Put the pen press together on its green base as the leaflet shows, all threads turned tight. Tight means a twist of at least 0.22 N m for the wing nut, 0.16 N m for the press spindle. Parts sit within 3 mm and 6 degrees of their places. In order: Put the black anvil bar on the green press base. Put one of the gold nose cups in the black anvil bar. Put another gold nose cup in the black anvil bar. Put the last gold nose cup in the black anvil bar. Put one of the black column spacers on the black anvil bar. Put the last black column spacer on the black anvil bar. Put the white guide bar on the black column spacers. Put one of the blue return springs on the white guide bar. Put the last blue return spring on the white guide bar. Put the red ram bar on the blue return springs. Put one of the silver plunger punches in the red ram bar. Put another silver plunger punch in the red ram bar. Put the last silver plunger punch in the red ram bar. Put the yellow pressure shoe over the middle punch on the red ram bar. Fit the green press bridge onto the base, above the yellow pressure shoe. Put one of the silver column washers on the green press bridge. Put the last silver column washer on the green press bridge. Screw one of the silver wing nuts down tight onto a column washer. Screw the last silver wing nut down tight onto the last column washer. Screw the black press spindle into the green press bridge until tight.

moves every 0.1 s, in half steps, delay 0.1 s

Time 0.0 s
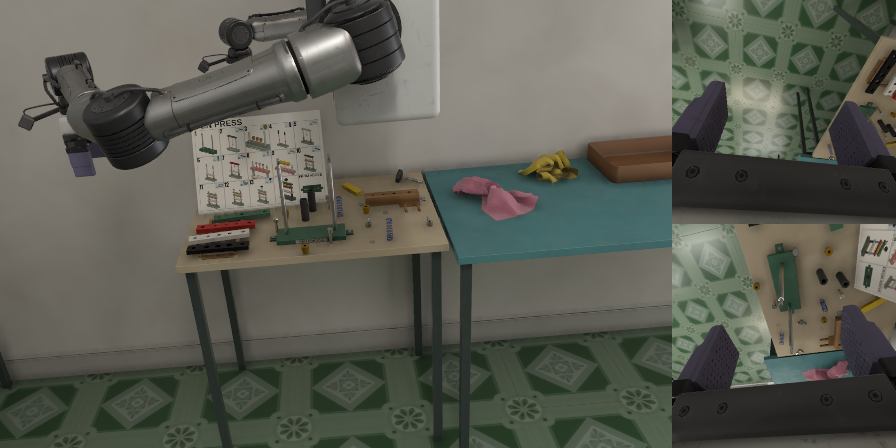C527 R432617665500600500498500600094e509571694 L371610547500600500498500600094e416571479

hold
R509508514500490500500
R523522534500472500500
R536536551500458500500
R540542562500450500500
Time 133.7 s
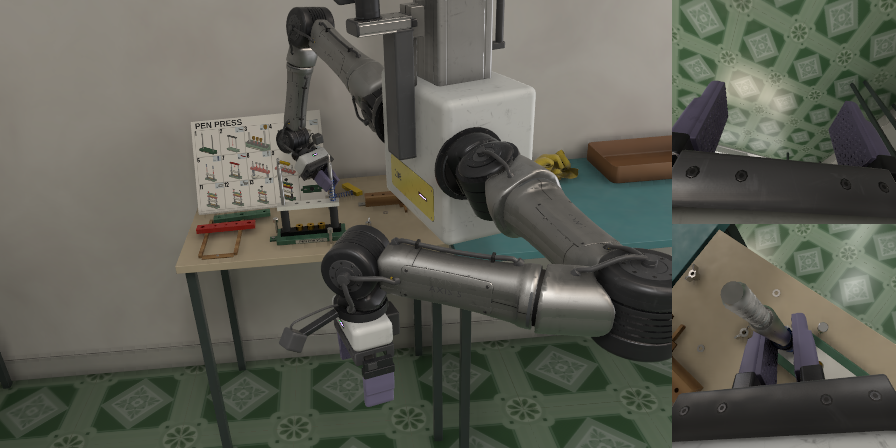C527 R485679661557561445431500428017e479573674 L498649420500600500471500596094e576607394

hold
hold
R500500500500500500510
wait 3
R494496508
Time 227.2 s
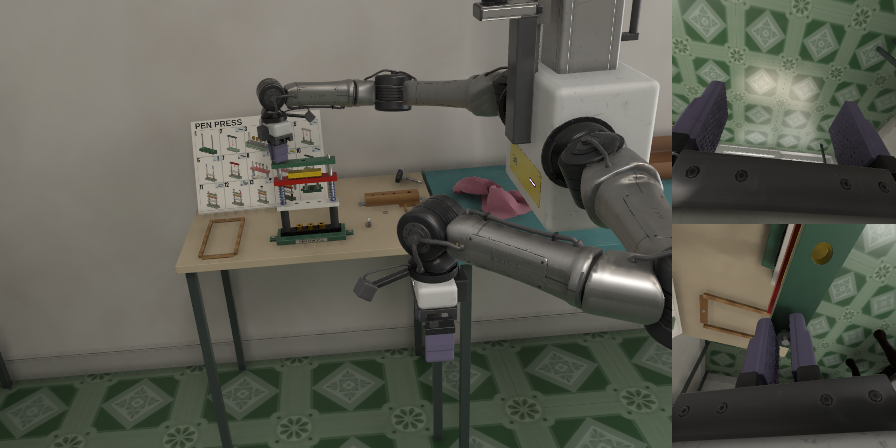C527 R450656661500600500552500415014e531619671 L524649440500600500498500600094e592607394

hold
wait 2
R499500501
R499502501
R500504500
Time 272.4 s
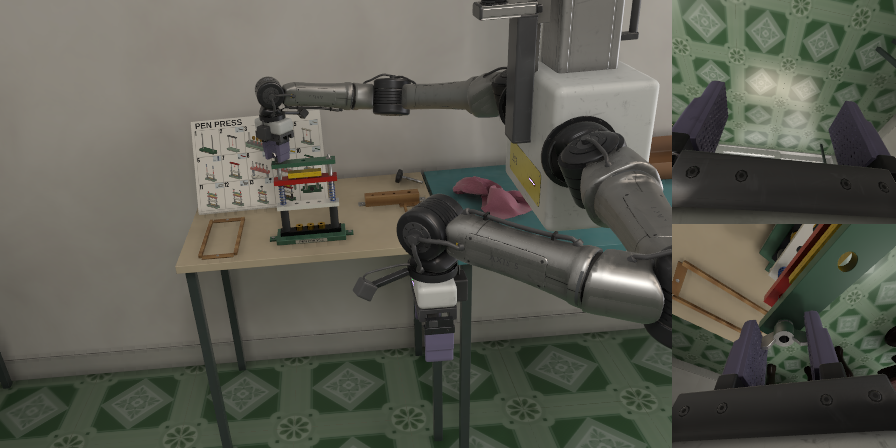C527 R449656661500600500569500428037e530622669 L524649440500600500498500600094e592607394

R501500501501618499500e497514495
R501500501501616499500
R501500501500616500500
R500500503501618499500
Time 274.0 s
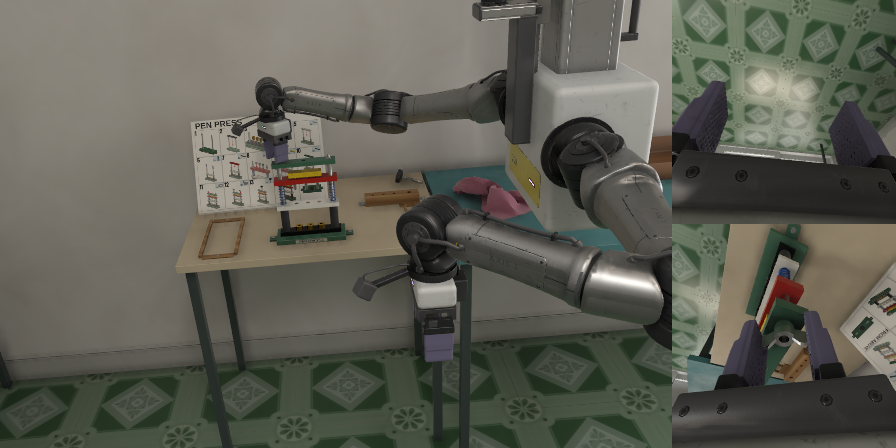C527 R449656661500600500451500587037e528631665 L524649440500600500498500600094e592607394

hold
hold
R500500500500500500500
R498500499500492500500
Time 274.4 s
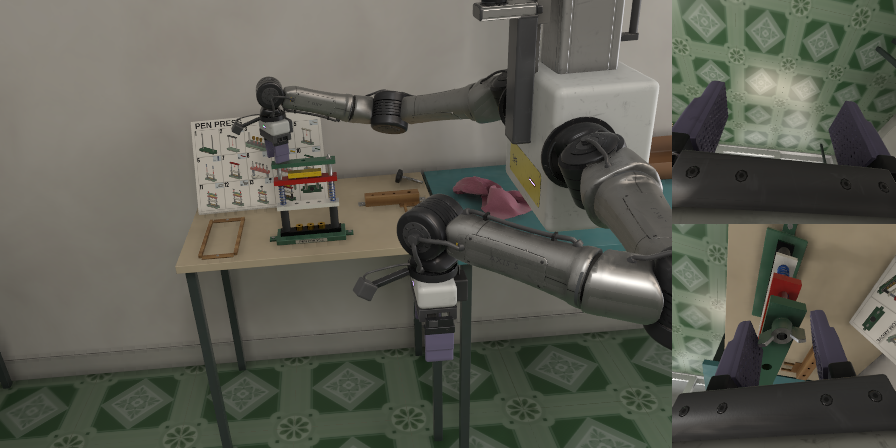C527 R449656661501600500453501588046e528631665 L524649441500600500498500600094e591607394

R498500499500452500500
R500500500500410500500
R502500501500388500500
R500500500497384500500
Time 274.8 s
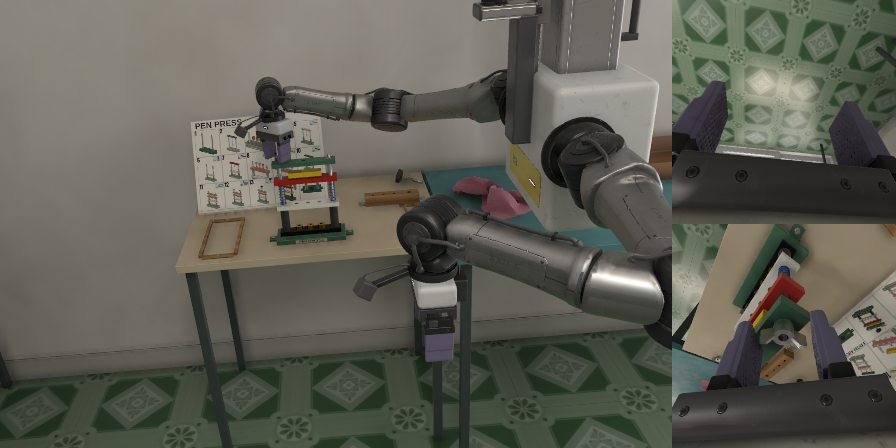C527 R449656661501600500420501560046e528630665 L524649440500600500498500600094e592607394

R500500500497382500500
R500500500499382502500
R500500500499384501500
R500498500500384500500
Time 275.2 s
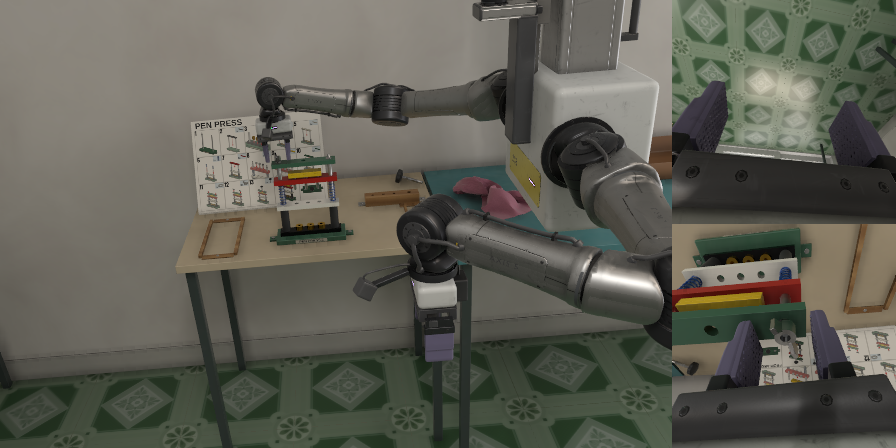C527 R449656661500600499402500478046e529627667 L524649440500600500498500600094e592607394

R500500500500384500500
R500500500499382501500
R500500500499382501500
R500500500499384501500
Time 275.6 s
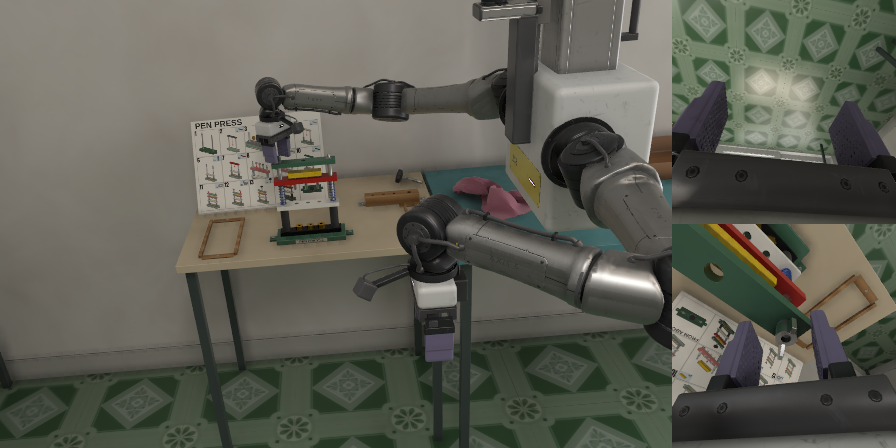C527 R449656661501600499462500407046e529624668 L524649440500600500498500600094e592607394

R500500500499384502500
R500498500499384501500
R500500500500382500500
R500500500500382500500
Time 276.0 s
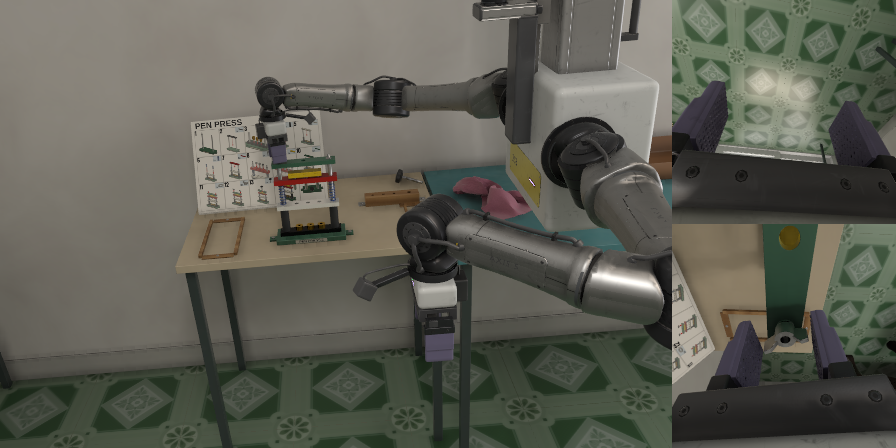C527 R449656661500600500545499411046e529622669 L524649440500600500498500600094e592607394

R500500500500384500500
R500500500499384501500
R500500500497384500500
R500500500500384500500
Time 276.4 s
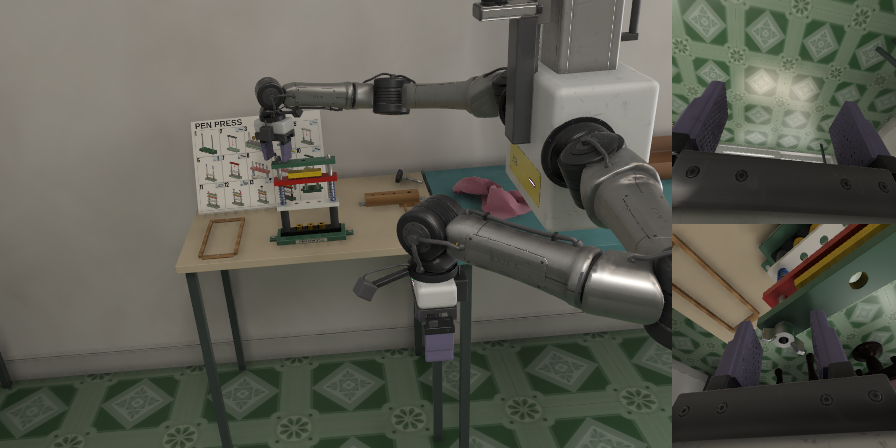C527 R449656661500600499597499475046e530621670 L524649440500600500498500600094e592607394

R500500500500382500500
R500500500499390502460
R500500500500430500460
R500498500500474500460
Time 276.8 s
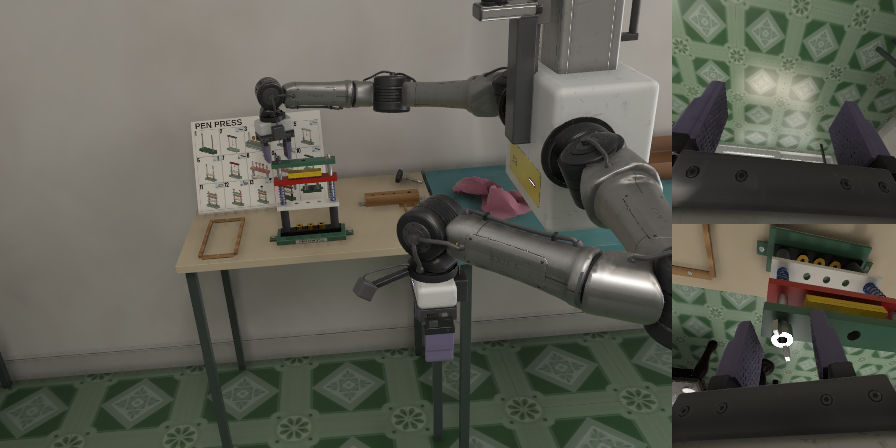C527 R449656661500600500589500546046e530620670 L524649440500600500498500600094e592607394

hold
R500500500
hold
hold
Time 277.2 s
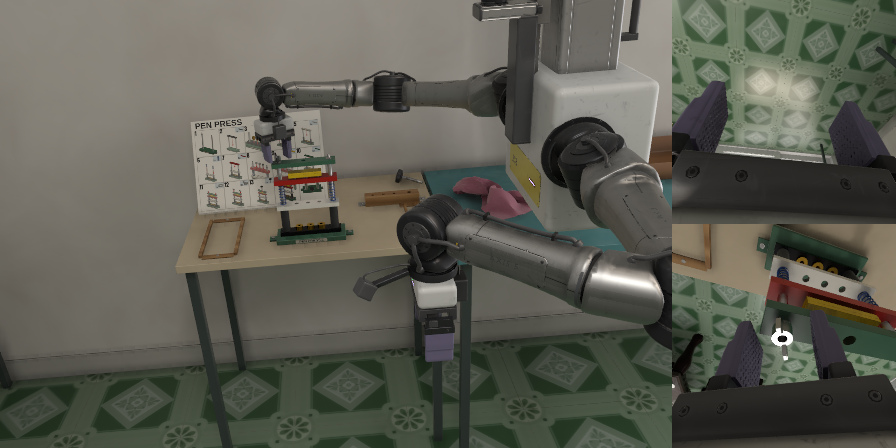C527 R449656661500600499588500547041e530620670 L524649440500600500498500600094e592607394

R500500500500500500460
hold
hold
hold
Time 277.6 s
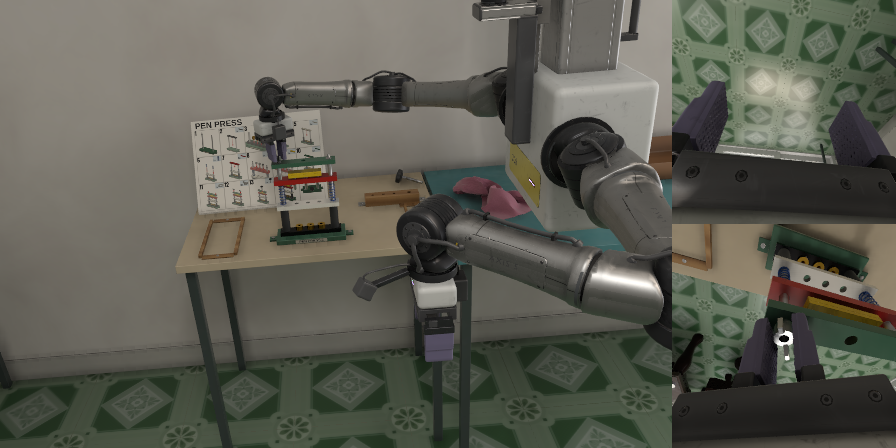C527 R449656661500600499588500547017e530620670 L524649440500600500498500600094e592608394

hold
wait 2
R501500501500548500500
R501500501501596499500
R501500501501616499500
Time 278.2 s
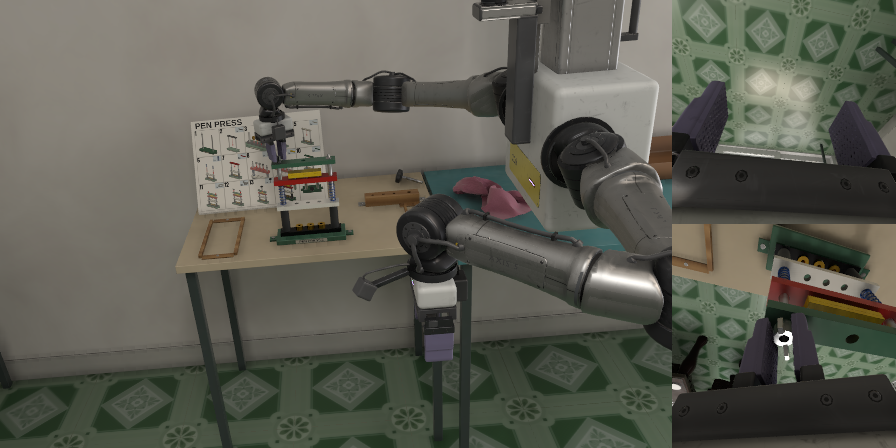C527 R449656661500600499597500526017e530620670 L524649440500600500498500600094e592607394

R503500503501618499500e498514496
R503500503501618498500
R501500501501616499500
R501500501501616499500
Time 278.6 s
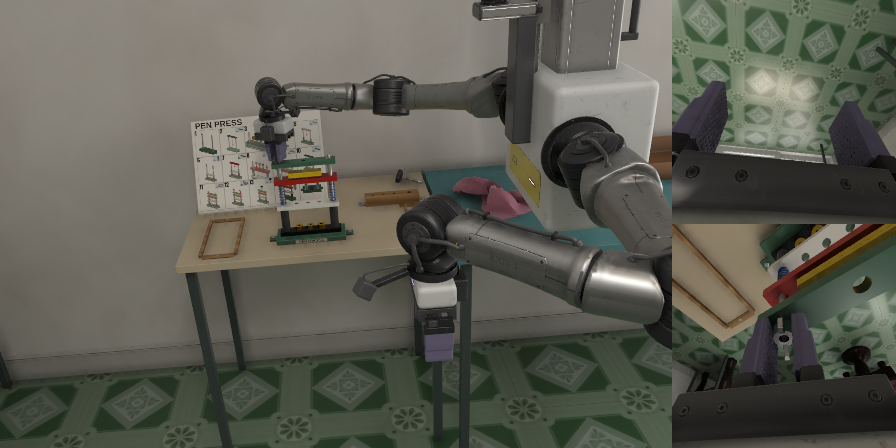C527 R449656661500600500588500453017e529622669 L524649440500600500498500600094e592607394

R501500501501618499500
R502500501501618498500
R502500501500618500500
R502500501500616500500
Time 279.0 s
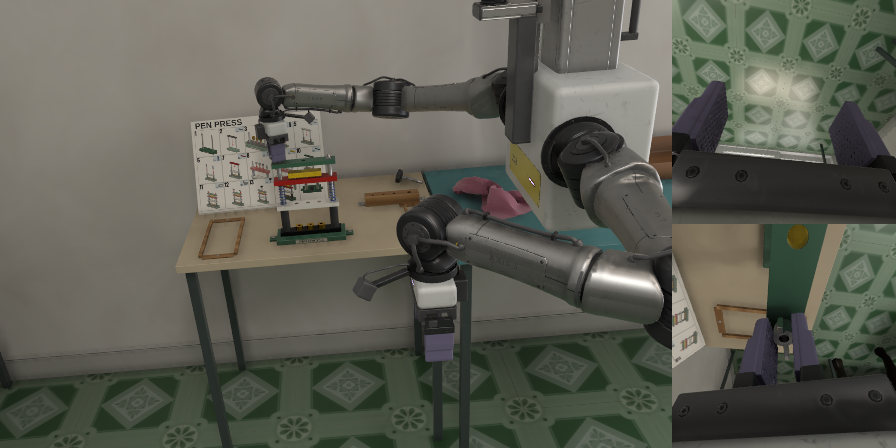C527 R449656661500600500512499401017e529624668 L524649440500600500498500600094e592607394

R501500501501616499500
R501500501501618499500
R501500501501618499500
R501500501501618499500
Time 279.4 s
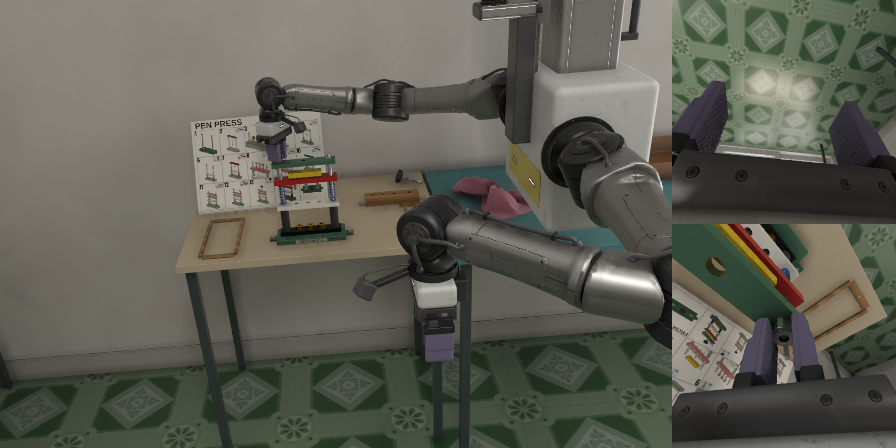C527 R449656661500600499441500419017e529625668 L524649440500600500498500600094e592607394

R503500503501616499500
R503500503501616499500
R503500503501618499500
R503500503501618499500
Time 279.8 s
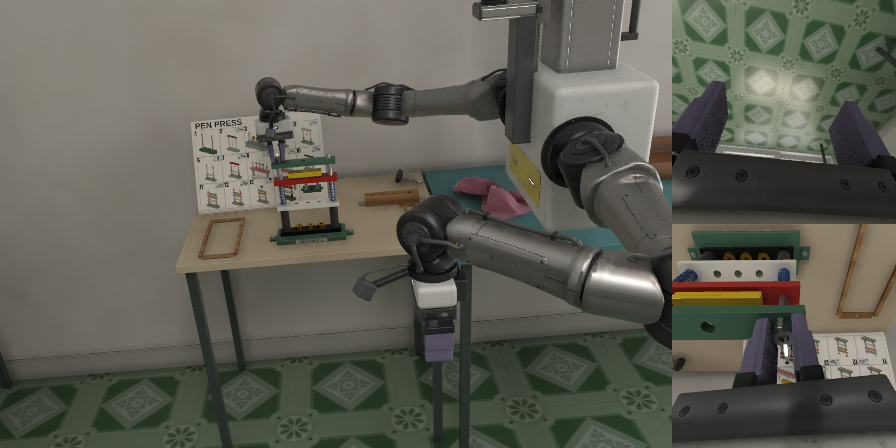C527 R449656661500600499400500502017e529628667 L524649440500600500498500600094e592607394

R503500503500618497500e494516489
R503500503500618497500
R503500503500608497529
R503500503501568499500
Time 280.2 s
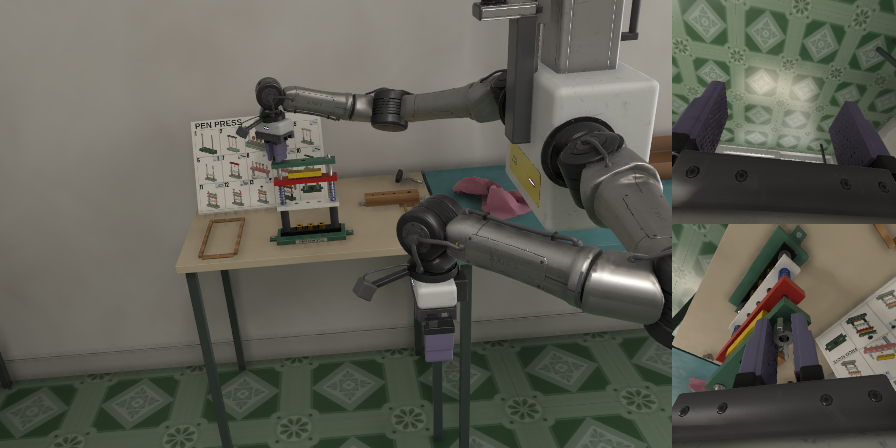C527 R449656661500600499436500577017e528631665 L524649440500600500498500600094e592607394

R503500503501528499500
hold
hold
hold
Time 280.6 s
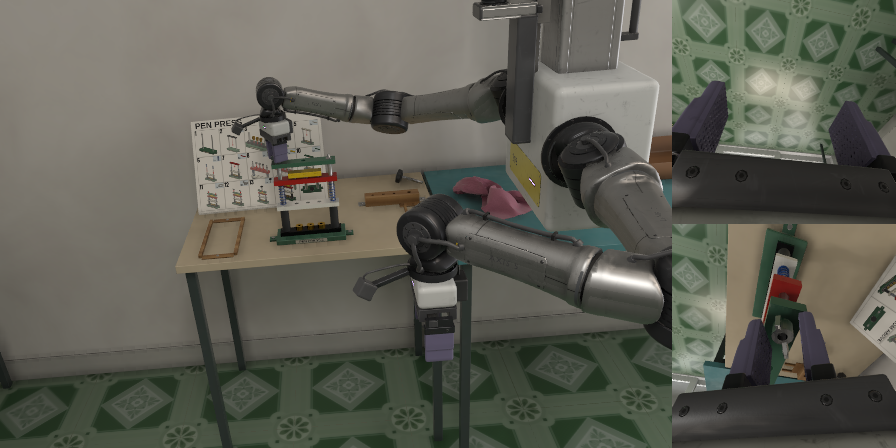C527 R449656661500600500454500589033e528631665 L524649440500600500498500600094e591607394

hold
hold
R500500500500492500500
R500500500500452500500
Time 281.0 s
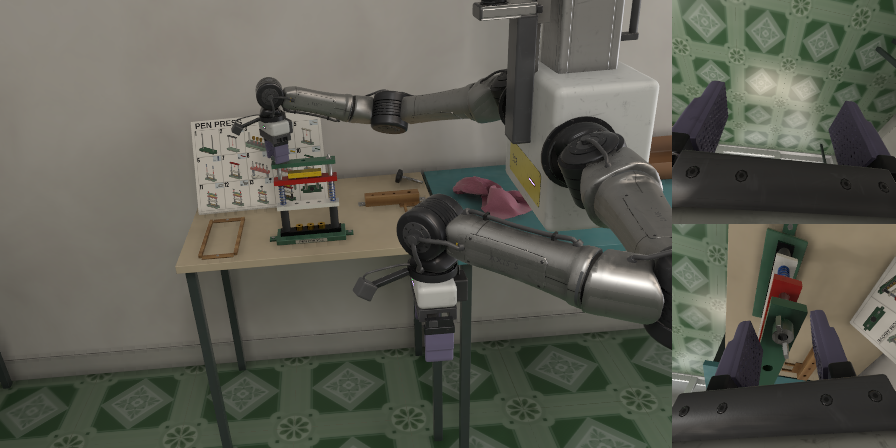C527 R449656661500600500453500588046e528631665 L524649440500600500498500600094e592607394

R500500500498408499500
R500500500497386500500
R500500500499384502500
R500500500499384501500
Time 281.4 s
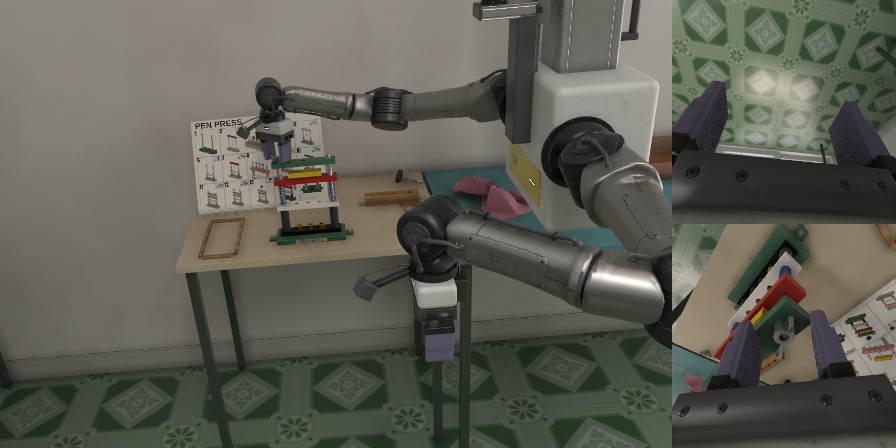C527 R449656661501600499414501551046e528629666 L524649440500600500498500600094e592607394

R500500500500384500500
R500500500499384502500
R500498500499382501500
R500500500500382500500
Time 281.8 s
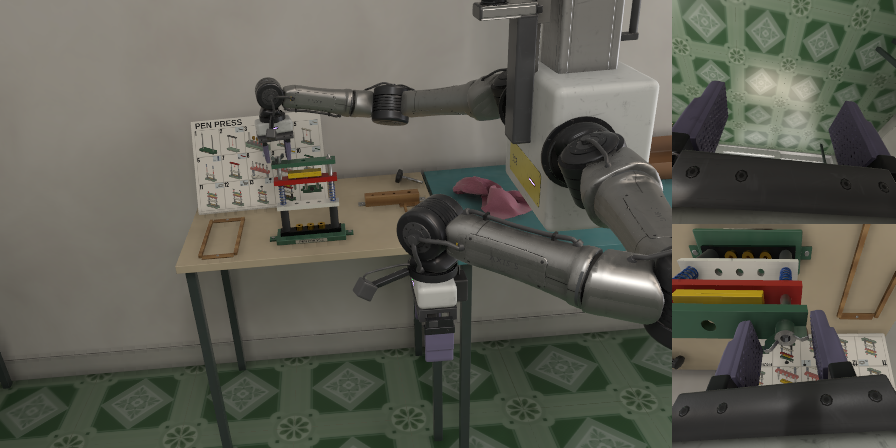C527 R449656661500600499409500458046e529626668 L524649440500600500498500600094e592607394

R500500500500384500500
R498500499499384502500
R500500500499384501500
R500500500499384501500
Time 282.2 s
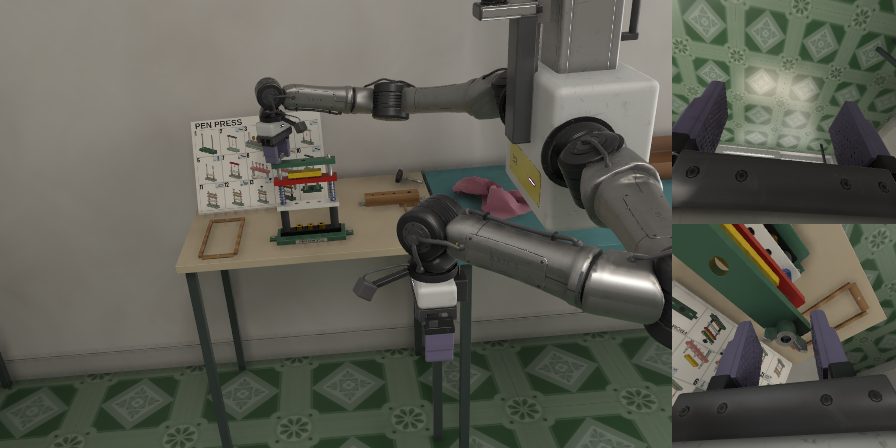C527 R449656661500600500472500404046e529624668 L524649440500600500498500600094e592607394

R500500500499384501500
R499500502500384500500
R500498500500382500500
R500500500500382500500
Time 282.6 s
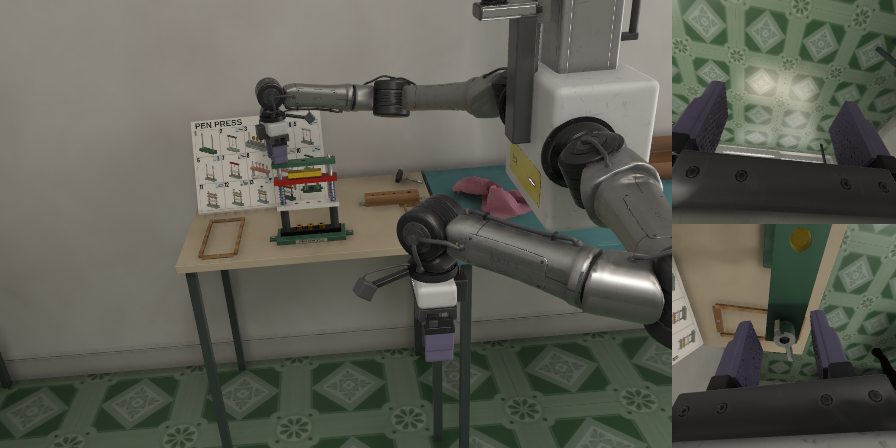C527 R449656661500600500554500416046e529622669 L524649440500600500498500600094e592607394

R501500501500384500500
R500500500497384500500
R500500500497382500500
R500500500500382500500
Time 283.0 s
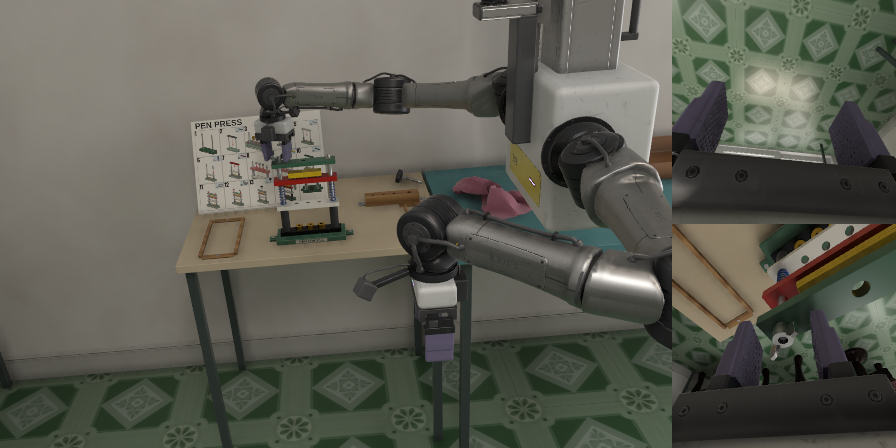C527 R449656661500600499599499486046e530620670 L524649440500600500498500600094e592607394

R500500500500392500460
R500500500500432500460
R500500500500474500460
hold
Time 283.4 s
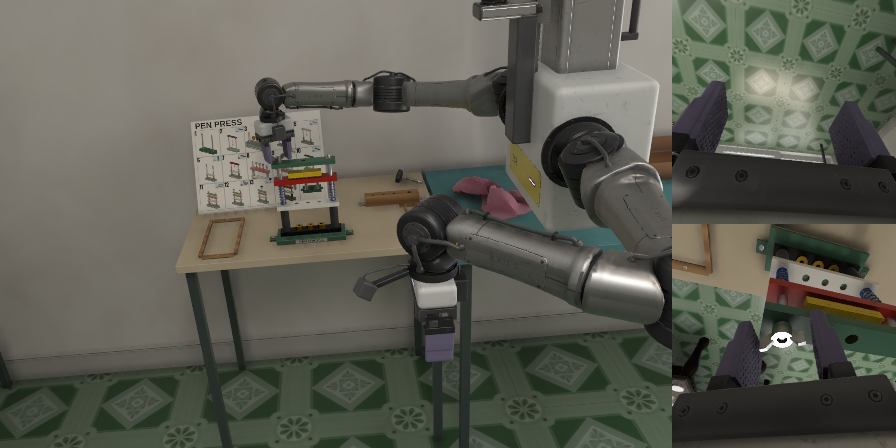C527 R449656661501600500589500547043e530619670 L524649440500600500498500600094e592607394

R501500501500500500460
hold
hold
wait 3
R501500501500548500500
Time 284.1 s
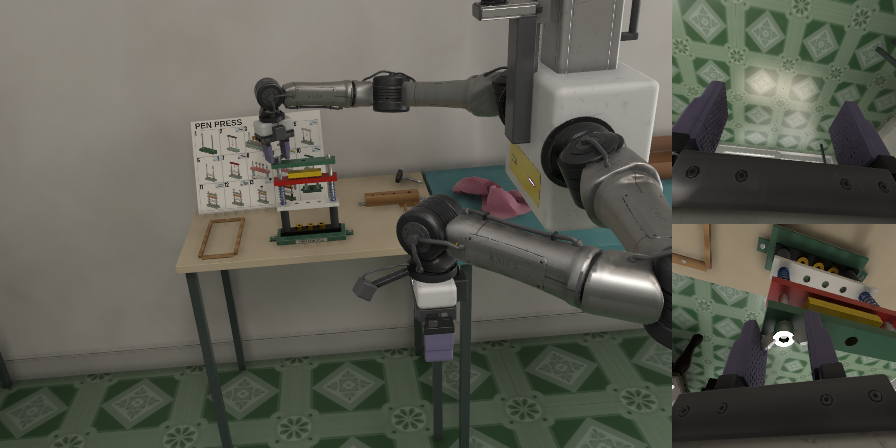C527 R449656661500600500588500547037e530619670 L524649440500600500498500600094e592607394

R501500501500596500500
R502500501500616500500e500514497
R503500503501620498500
R503500503501620498500
